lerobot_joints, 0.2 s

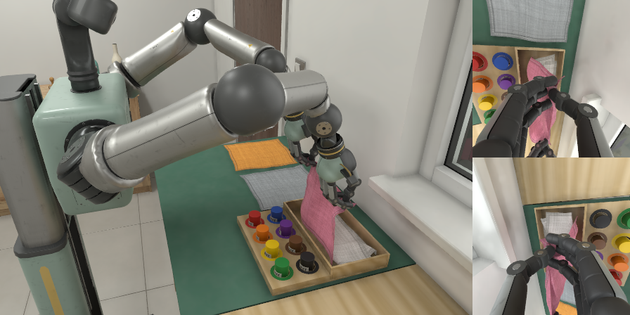R joints 128 37 -126 102 -63 9 -27, 627 -230 208, 34 0 -94, -94 0 -34, 0, tips 0 -2 143, 23 1 144, 0 14 149, -23 -1 143. L joints 124 0 -117 83 -65 17 -7, 624 -37 226, 35 0 -94, 94 0 35, 0, tips 0 4 142, 23 0 143, 0 -13 148, -23 -4 145. Torso joints 678. Base. Camera 175 -890 721, 23 86 -46, 96 -27 -2
{"right_j1.pos": 127.7, "right_j2.pos": 36.5, "right_j3.pos": -125.8, "right_j4.pos": 101.7, "right_j5.pos": -62.7, "right_j6.pos": 8.8, "right_j7.pos": -27.4, "right_grip.pos": 0, "right_thumb_x.pos": 0.0, "right_thumb_y.pos": -2.4, "right_thumb_z.pos": 142.9, "right_index_x.pos": 23.0, "right_index_y.pos": 1.2, "right_index_z.pos": 143.6, "right_middle_x.pos": 0.0, "right_middle_y.pos": 13.6, "right_middle_z.pos": 148.8, "right_ring_x.pos": -23.0, "right_ring_y.pos": -0.9, "right_ring_z.pos": 143.1, "left_j1.pos": 123.9, "left_j2.pos": -0.1, "left_j3.pos": -116.9, "left_j4.pos": 82.5, "left_j5.pos": -64.6, "left_j6.pos": 16.7, "left_j7.pos": -7.0, "left_grip.pos": 0, "left_thumb_x.pos": 0.0, "left_thumb_y.pos": 4.2, "left_thumb_z.pos": 142.4, "left_index_x.pos": 23.0, "left_index_y.pos": 0.0, "left_index_z.pos": 143.5, "left_middle_x.pos": 0.0, "left_middle_y.pos": -13.1, "left_middle_z.pos": 147.8, "left_ring_x.pos": -23.0, "left_ring_y.pos": -3.6, "left_ring_z.pos": 145.3, "t1.pos": 677.6, "forward.pos": 0.0, "left.pos": 0.0, "turn_left.pos": 0.0}

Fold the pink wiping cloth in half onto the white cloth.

{"right_j1.pos": 127.0, "right_j2.pos": 36.0, "right_j3.pos": -126.0, "right_j4.pos": 100.5, "right_j5.pos": -62.5, "right_j6.pos": 8.7, "right_j7.pos": -27.8, "right_grip.pos": 0, "right_thumb_x.pos": 0.0, "right_thumb_y.pos": 8.1, "right_thumb_z.pos": 137.5, "right_index_x.pos": 23.0, "right_index_y.pos": 1.1, "right_index_z.pos": 143.6, "right_middle_x.pos": 0.0, "right_middle_y.pos": -2.1, "right_middle_z.pos": 142.9, "right_ring_x.pos": -23.0, "right_ring_y.pos": -1.2, "right_ring_z.pos": 142.9, "left_j1.pos": 124.1, "left_j2.pos": -0.7, "left_j3.pos": -118.3, "left_j4.pos": 81.8, "left_j5.pos": -63.3, "left_j6.pos": 17.1, "left_j7.pos": -7.0, "left_grip.pos": 0, "left_thumb_x.pos": 0.0, "left_thumb_y.pos": -5.8, "left_thumb_z.pos": 137.3, "left_index_x.pos": 23.0, "left_index_y.pos": -0.5, "left_index_z.pos": 143.4, "left_middle_x.pos": 0.0, "left_middle_y.pos": 0.3, "left_middle_z.pos": 142.6, "left_ring_x.pos": -23.0, "left_ring_y.pos": 0.5, "left_ring_z.pos": 143.3, "t1.pos": 676.6, "forward.pos": 0.0, "left.pos": 0.2, "turn_left.pos": 0.0}
